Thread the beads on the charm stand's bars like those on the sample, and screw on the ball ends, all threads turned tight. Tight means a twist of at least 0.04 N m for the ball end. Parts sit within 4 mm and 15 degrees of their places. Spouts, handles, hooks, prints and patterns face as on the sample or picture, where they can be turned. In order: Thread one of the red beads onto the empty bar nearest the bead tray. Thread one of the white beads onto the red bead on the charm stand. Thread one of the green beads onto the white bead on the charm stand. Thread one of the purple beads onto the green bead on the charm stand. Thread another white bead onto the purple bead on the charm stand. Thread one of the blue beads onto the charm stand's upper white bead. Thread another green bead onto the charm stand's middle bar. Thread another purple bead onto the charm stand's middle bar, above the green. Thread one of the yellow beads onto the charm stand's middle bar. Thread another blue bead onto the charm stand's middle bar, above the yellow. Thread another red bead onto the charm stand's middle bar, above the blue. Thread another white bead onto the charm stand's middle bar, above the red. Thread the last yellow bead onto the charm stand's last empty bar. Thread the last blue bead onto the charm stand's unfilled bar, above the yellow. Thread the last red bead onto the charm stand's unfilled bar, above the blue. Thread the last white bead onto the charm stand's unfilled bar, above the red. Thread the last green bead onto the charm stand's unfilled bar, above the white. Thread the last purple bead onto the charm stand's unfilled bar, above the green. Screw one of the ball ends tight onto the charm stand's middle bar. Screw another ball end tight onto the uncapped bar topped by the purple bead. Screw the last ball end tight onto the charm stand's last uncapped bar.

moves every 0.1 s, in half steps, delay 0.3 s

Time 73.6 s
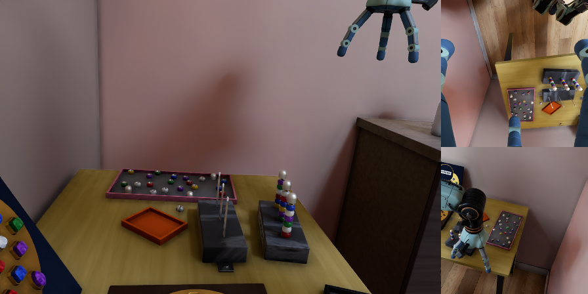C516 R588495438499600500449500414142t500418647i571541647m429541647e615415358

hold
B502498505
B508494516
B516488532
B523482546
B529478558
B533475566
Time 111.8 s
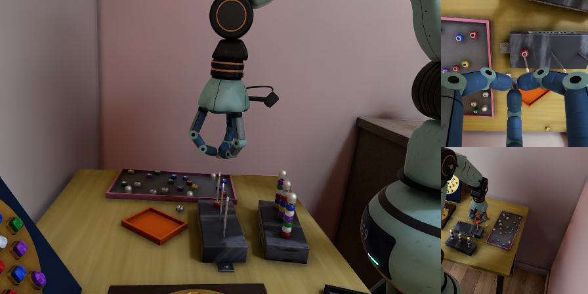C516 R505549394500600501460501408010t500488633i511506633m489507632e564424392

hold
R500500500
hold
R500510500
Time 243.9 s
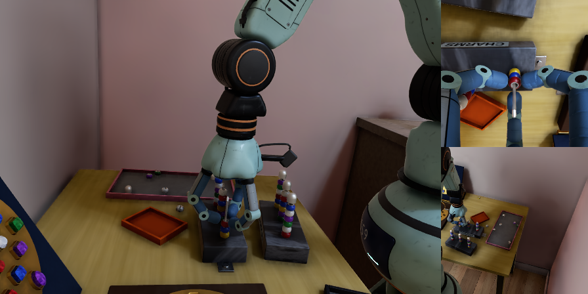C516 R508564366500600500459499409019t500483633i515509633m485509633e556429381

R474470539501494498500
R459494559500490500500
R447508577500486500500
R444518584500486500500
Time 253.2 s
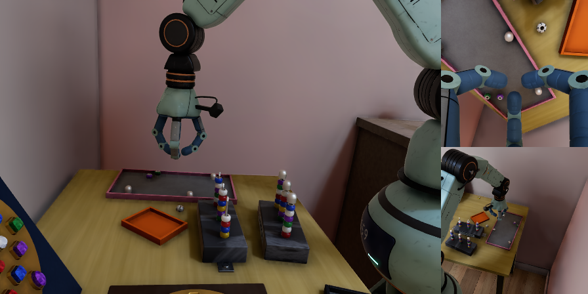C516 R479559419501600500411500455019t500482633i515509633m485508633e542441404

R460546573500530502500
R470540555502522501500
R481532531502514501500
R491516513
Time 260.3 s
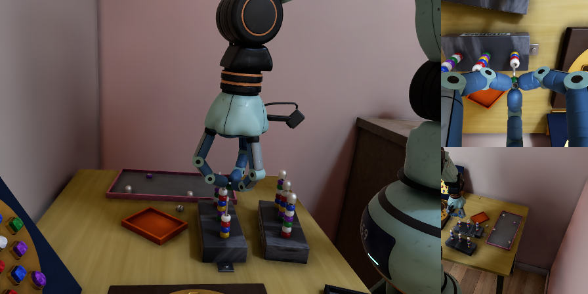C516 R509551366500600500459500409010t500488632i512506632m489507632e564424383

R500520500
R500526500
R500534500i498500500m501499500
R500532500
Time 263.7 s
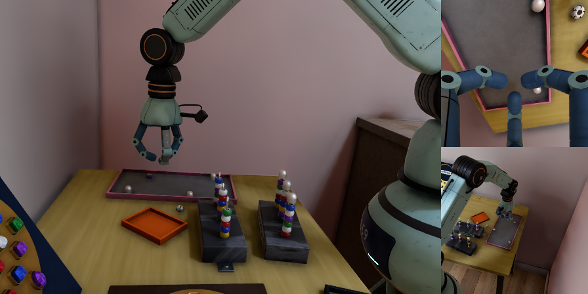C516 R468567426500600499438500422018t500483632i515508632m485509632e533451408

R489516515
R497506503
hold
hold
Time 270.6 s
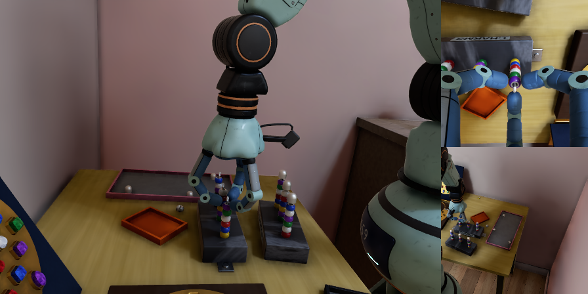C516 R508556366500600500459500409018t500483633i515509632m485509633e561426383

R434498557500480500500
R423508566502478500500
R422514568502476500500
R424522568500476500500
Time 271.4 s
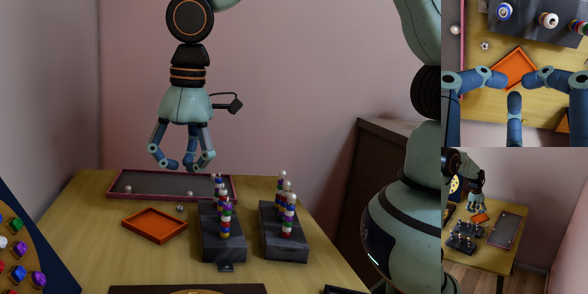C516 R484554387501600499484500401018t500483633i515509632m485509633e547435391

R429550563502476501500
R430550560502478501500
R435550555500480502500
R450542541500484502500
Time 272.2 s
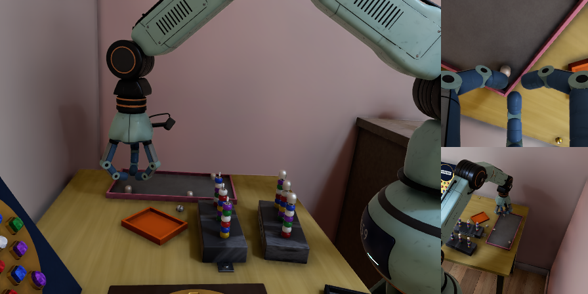C516 R456572412501600500515500401018t500483633i515509632m485509633e525462402

hold
R500510498
R500520498
R500524498
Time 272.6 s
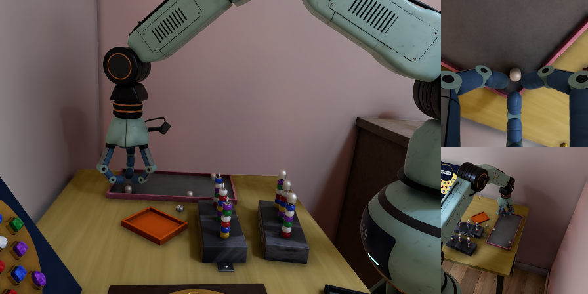C516 R455574413500600500516500401018t500483633i515509632m485509633e525462402

R501520498
R502512500
R500504500
hold
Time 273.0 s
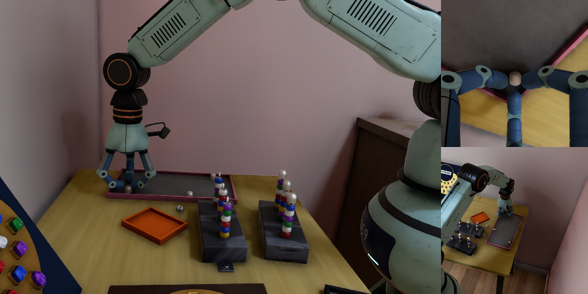C516 R455578413500600500516500401018t500483633i515509632m485509633e524465402

Rt500505500i496498501m504498500
hold
Rt500505500i496498500m504498500
Rt500505500i495497500m505497500
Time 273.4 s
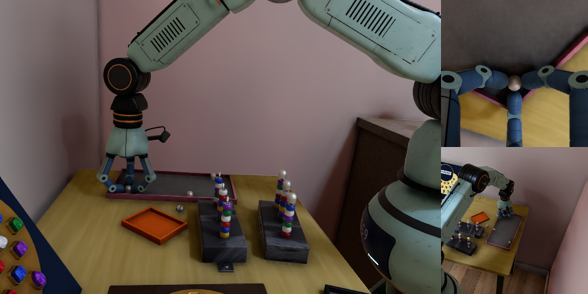C516 R455579413500600500516500401017t500484633i515509632m485508633e523465402

Rt500500499i499499500
Rt500501498i498498498m502499498
Ri497498497m502499497
hold
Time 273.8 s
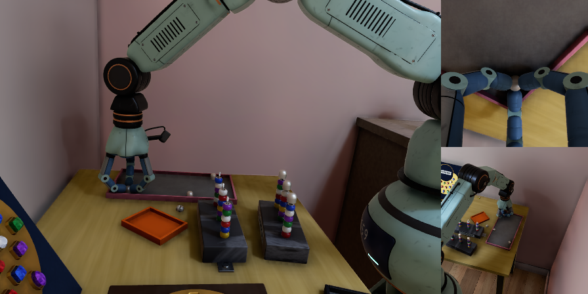C516 R455579413500600500516500401009t500488634i511507634m489506634e524465402

Rt500502499i497499498
hold
hold
R507482496500494500500
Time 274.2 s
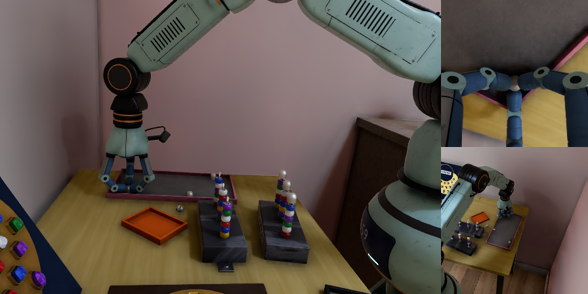C516 R455579413500600500516500401010t500488632i511506633m489506633e523465402

R516462490500486500500
R530456480500476500500
R539460474500470500500
R544462471500466498500
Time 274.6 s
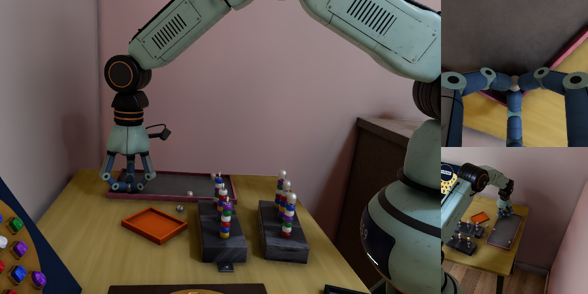C516 R456575412500600500521500402010t500488632i511507633m489506633e526461402

R544462471500464498500
R544462471500464500500
R546462470500464500500
R545464473500466498500
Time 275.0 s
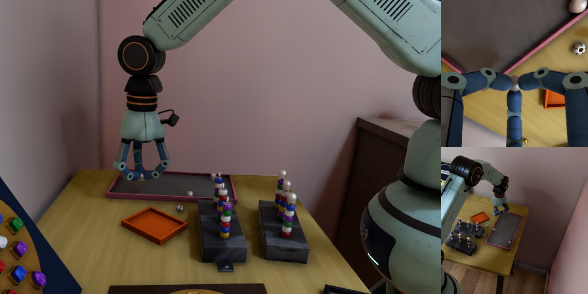C516 R466566406500600500544500410010t500488632i511507633m489506633e533450398

R545466473500466498500
R544466471500464498500
R546468470500464498500
R548470470500466498500
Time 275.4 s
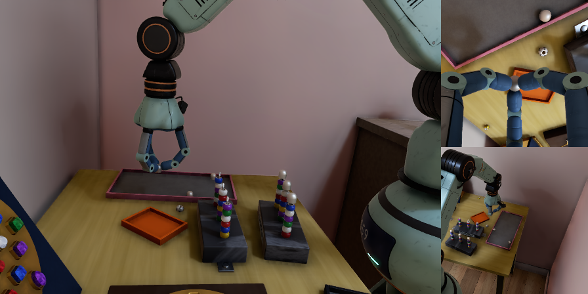C516 R476558399499600500567501426010t500488632i511507633m489506633e542440395

R546474470500466498500
R548478468500464500500
R550482467500464500500
R552486467500466498500
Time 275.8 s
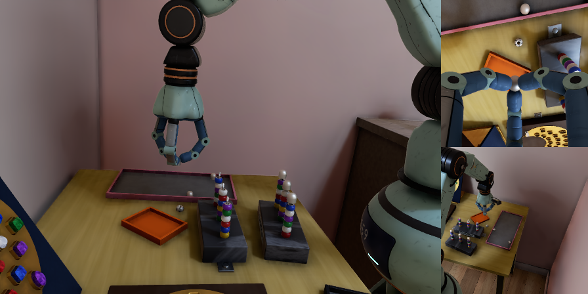C516 R487551392500600500586500449010t500488632i511507633m489506633e551432392

R552492467500466498500
R553496464500464498500
R551500465500466498500
R543508473500472500500
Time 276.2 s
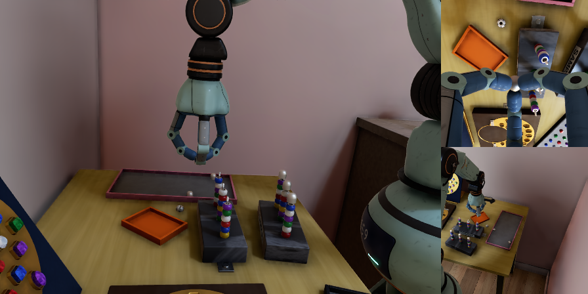C516 R497549385500600500596501470010t500488632i511507633m489506633e560426389

R529514483498482500500
R514510490498492499500
R503504497500498498500
hold
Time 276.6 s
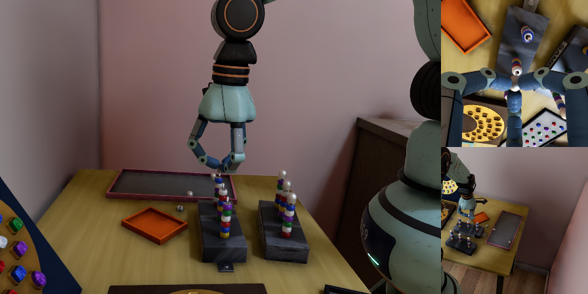C516 R506550379499600500600501491010t500488632i511507633m489506633e564424388

hold
hold
R498504500
R498510499
R498510499
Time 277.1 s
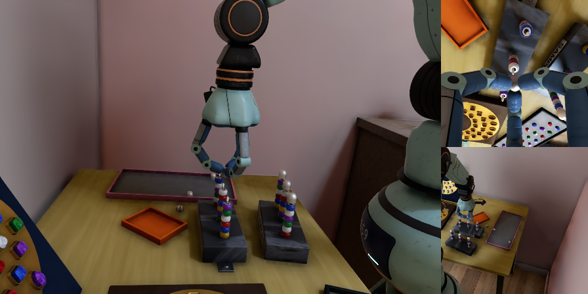C516 R507551379500600500600500492010t500488632i511507633m489506633e564424388

R498510500
R500510500
R500508500
R500508500
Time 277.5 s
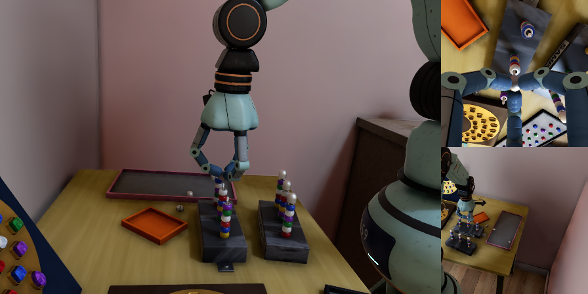C516 R506553379500600500600500492010t500488632i511507633m489506633e562425387

R500508500
R500508500
R500508500
R500506500
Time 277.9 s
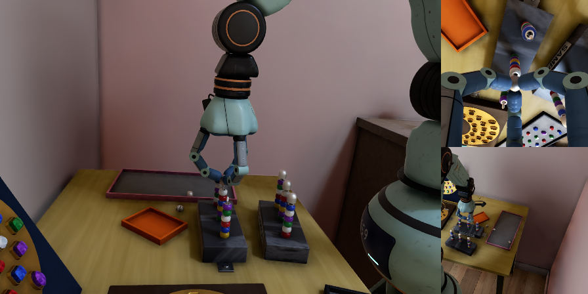C516 R506555379500600500600500492010t500488632i511507633m489506633e561426387

R500498500
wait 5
R502500500500546502500i497498497m503498498
R502500500500592502500i496497497m503497498
R500500500500610500500
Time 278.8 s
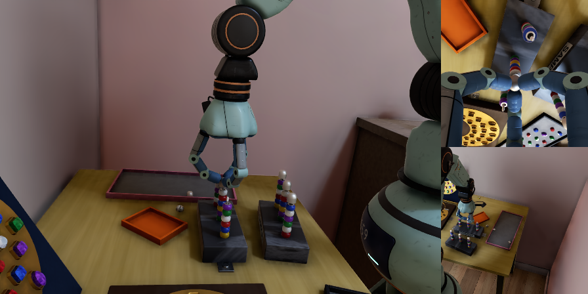C516 R506555379500600500600500492010t500488633i511507633m489506632e560426387

R500500500500610500500
R500500500500610500500
R500500500500610500500
R500500500500608500500
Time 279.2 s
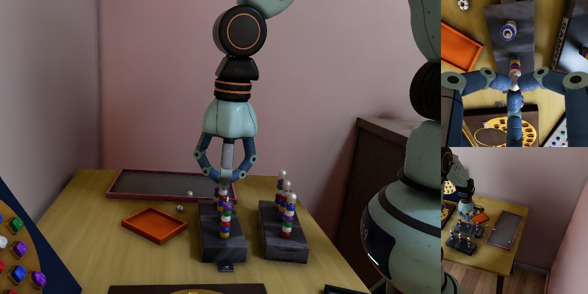C516 R506556379500600500574500433010t500487633i511506632m489506632e561426387

R500500500500610500500
R500500500500610500500
R500500500500610500500
R500500500500610500500
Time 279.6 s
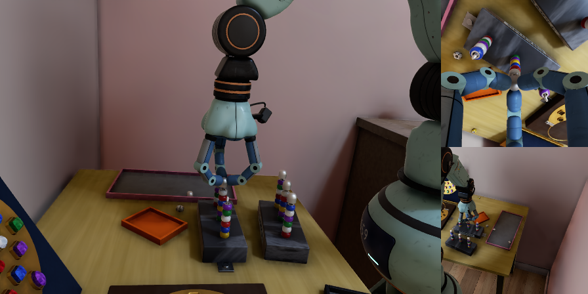C516 R506556379500600500501500400009t500487633i511506632m489506632e561426387

R502500500500610500500
R502500500500610500500
R502500500500610500500
R502500500502610500500
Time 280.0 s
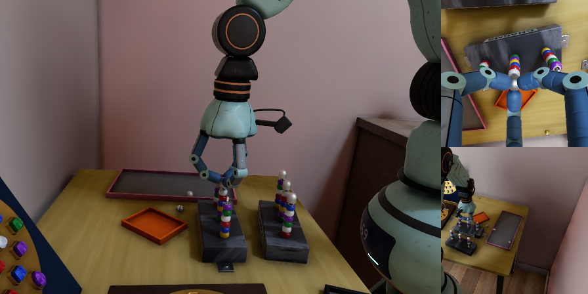C516 R506556379500600500427500432009t500487633i511506632m489506632e561426387

R502500500502610500500
R502500500500610500500
R502500500500610500500
R502500500500610502500
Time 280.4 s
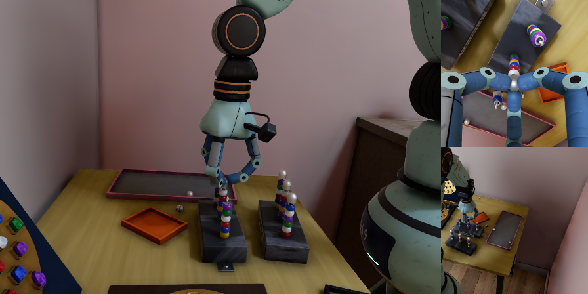C516 R506556379500600500400500509009t500487633i511506632m489506632e560426387

R502500500500610502500
R502500500500608500500
R500500500500610500500
R500500500500610500500
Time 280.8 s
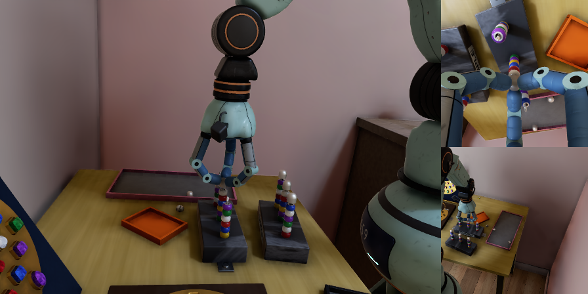C516 R506556379500600500440500580009t500487633i511506632m489506632e561426387

R500500500500610500500
R500500500500610500500
R500500498502610501500
R500500498502610501500
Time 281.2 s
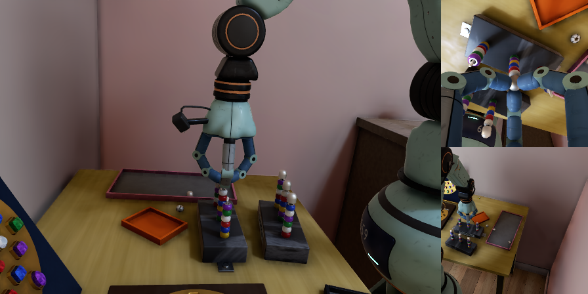C516 R507556379500600499518501598009t500487633i511506632m489506632e560426387

R500500500500602500500
R500500500500566500500
hold
hold
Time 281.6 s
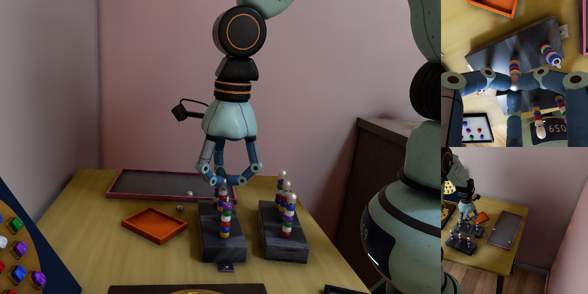C516 R506556379500600500585500553009t500487633i511506632m489506632e561426387

R500500500500500500500
Ri497499498m502498498
Rt500501500i499500500m501499500
R500498500t500499500i501501500m499501500
Rt500497500i503502500m497502500
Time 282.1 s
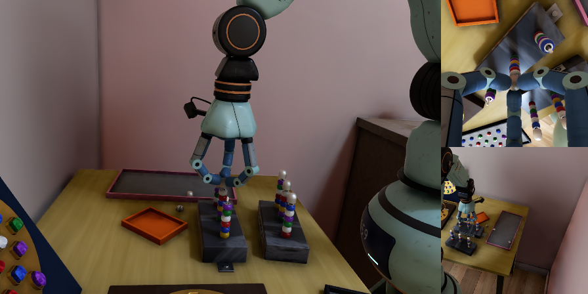C516 R506556379500600500593500536009t500487633i511506632m489506632e561426387

R500496500500494500500
R500498500500458500500i502501500m498501500
R500500500500418500500t500499500
R500500500500400500500
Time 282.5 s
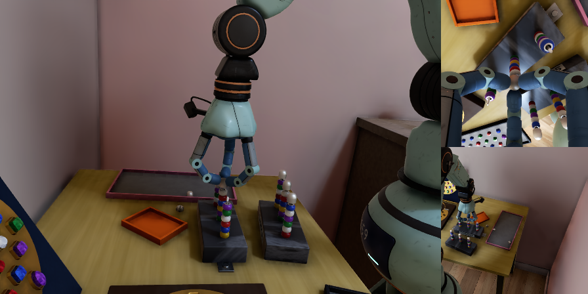C516 R506555379500600500593500538014t500485633i513507633m487507632e561426387

R500500500500398500500
R500500500500396498500
R500500500500398498500
R500500500500396500500
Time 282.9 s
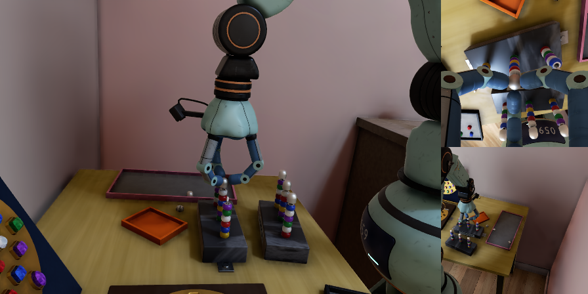C516 R506555379500600500547500588016t500484633i514508633m486508632e561426387

R500500500500396500500
R500500500500396498500
R500500500500398498500
R500500500498398500500
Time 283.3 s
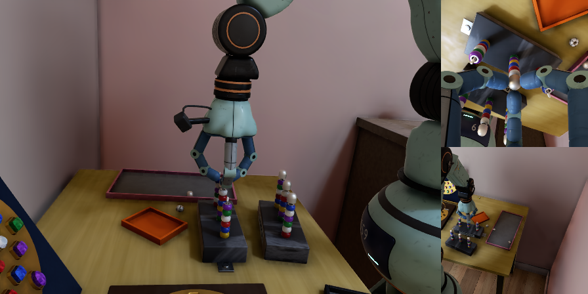C516 R506555379500600500471500596016t500484633i514508633m486508632e561426387

R500500500498396500500
R500500500500396500500
R500500500500398498500
R500500500500398498500
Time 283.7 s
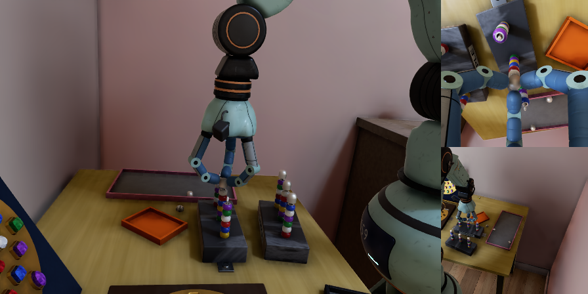C516 R506555379500600500412500548016t500484633i514508633m486508632e561426387

R500500500500398500500
R500500500500398500500
R500500500500396500500
R500500500500396500500
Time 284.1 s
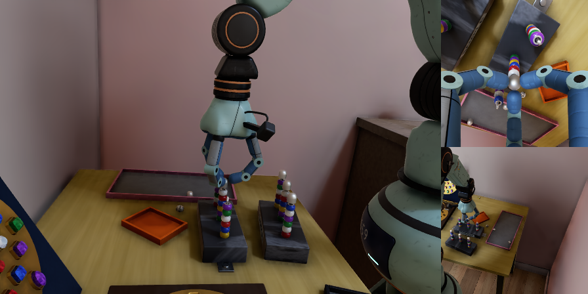C516 R506555379500600500404500473016t500484633i514508633m486508632e561426387

R500500500500396500500
R500500500500396500500
R500500500500396500500
R500500500500398500500
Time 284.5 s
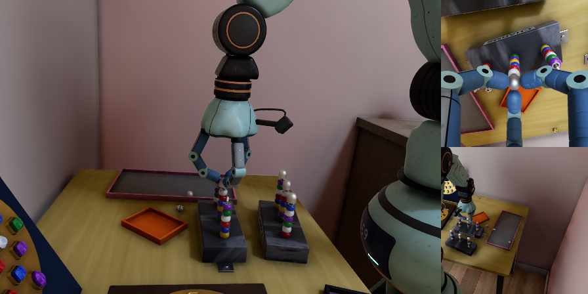C516 R506555379500600500451500413016t500484633i514508633m486508632e561426387

R500500500500398498500
R500500500500398498500
R500500500500396500500
R500500500500396500500
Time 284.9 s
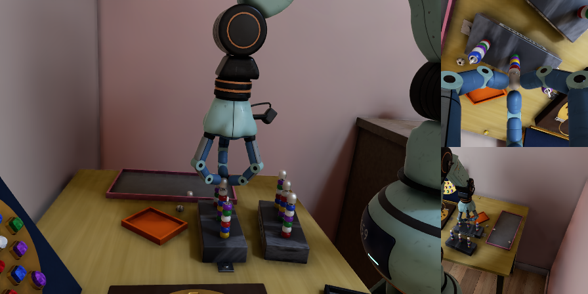C516 R507555379500600500527500404016t500484633i514508633m486508632e561426387

R500500500500396500500
R500500500500398500500
R500500500500406500500t500505500i495498500m504498500
R500500500500440500500
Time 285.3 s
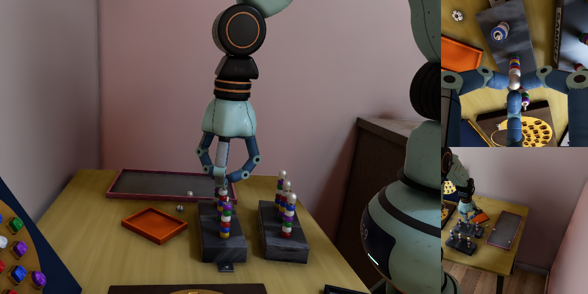C516 R506555379500600500587500451016t500484633i514508633m486508632e561426387

R500502500t500505500m504498500
R502502500500496500500t500500499i499500500m505498500
Rt500501499i498498499m502499499
Rt500504497i495497496m504498497
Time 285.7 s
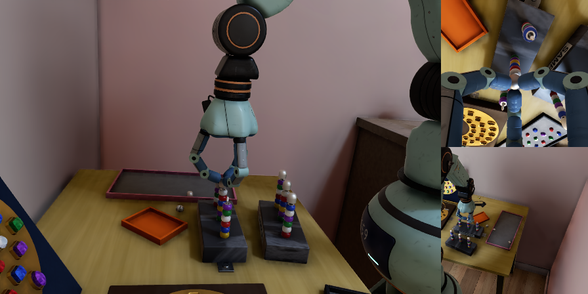C516 R506555379500600500600500494009t500488633i511507633m489506633e561426387

Rt500506496i492496494m506497495
R500502500500510500500t500507496i491496494m507497495
R500502500500546500500
R500502500500582500500
R500502500500600500500t500506496m507496495
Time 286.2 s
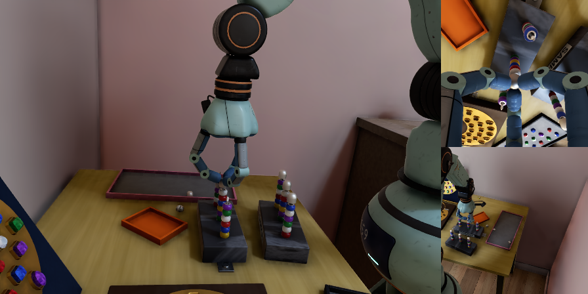C516 R507555379500600500600500494009t500487633i511506633m490506633e561426387

R500502500500606500500
R500502500500604500500
R500502500500604500500
R500502500500604500500
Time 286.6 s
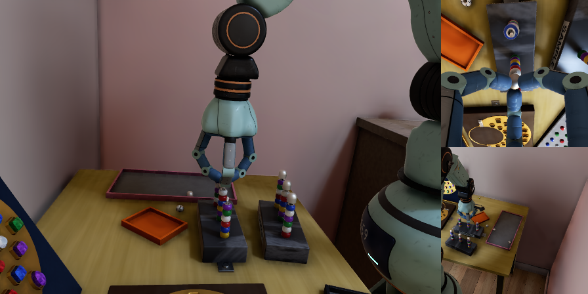C516 R506555379500600500579500439009t500487633i511507633m489506633e561426387

R500502500500606500500
R500502500500604500500
R498502500500606500500
R498502500500604500500
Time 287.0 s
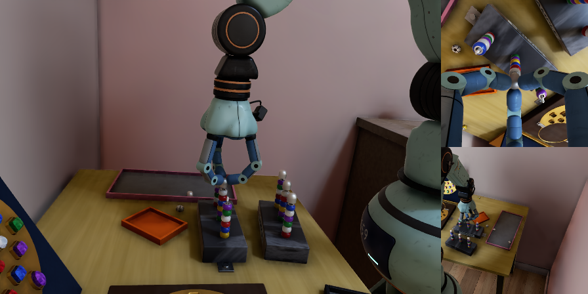C516 R506555379500600500513500401009t500487633i511507633m489506633e561426387

R498502500502604500500
R500502500502604500500
R500502500500604502500
R500502502500606502500
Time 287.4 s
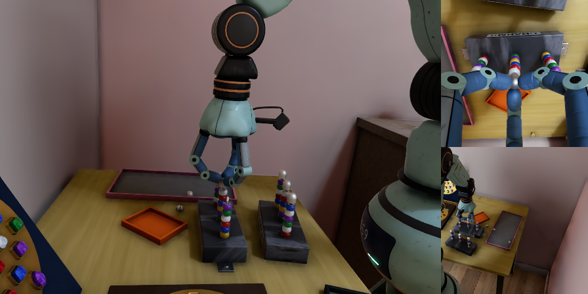C516 R506555379500600500439500421009t500487633i511507633m489506633e560426387

R499502502500604500500
R499502502500604500500
R500502502500602500500
R500502502500602500500
